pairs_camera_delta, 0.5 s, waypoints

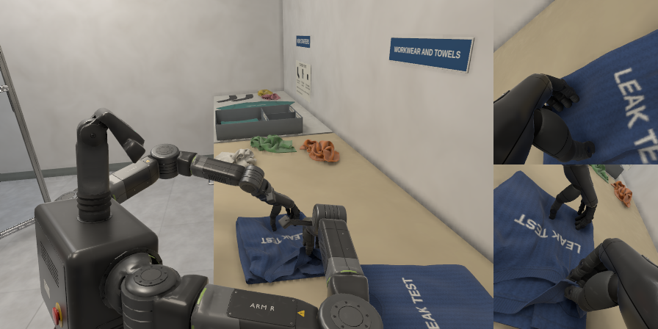R 180 246 967, 0 87 50, 1 -50 87, 0, tips 15 36 125, 21 52 126, 3 51 126, -12 47 122, -28 49 110. L 133 211 1154, 7 92 38, -92 20 -32, 63, tips 15 -8 125, 21 -85 125, 4 -86 125, -12 -86 122, -28 -88 109. Base. Camera 1458, -6 -93 -37

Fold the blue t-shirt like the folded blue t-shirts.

R: position x=+8 y=+10 z=-20 rotation rx=+4.7 ry=-0.2 rz=-0.2 grip=-1 thumb thumb_x=+5 thumb_y=+37 thumb_z=-19 index index_x=-2 index_y=-23 index_z=-11 middle middle_x=+2 middle_y=-12 middle_z=-7 ring ring_x=+0 ring_y=+1 ring_z=+0 little little_x=+0 little_y=+0 little_z=+0 | L: position x=-1 y=+3 z=+1 rotation rx=-0.2 ry=-0.1 rz=+0.5 grip=+1 thumb thumb_x=-1 thumb_y=+0 thumb_z=-1 index index_x=-1 index_y=+0 index_z=+0 middle middle_x=-1 middle_y=-1 middle_z=+0 ring ring_x=-1 ring_y=+0 ring_z=+0 little little_x=+0 little_y=+0 little_z=+0 | base forward=+0 left=-1 turn_left=+0.0
